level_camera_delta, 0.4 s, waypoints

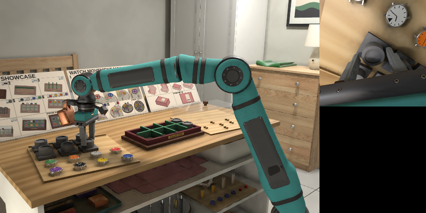R -283 437 1237, 0 100 0, -27 0 -96, 59. Base. Camera 485, 0 23 97, 100 -1 0

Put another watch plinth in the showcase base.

R500495500500499500484 B500500500
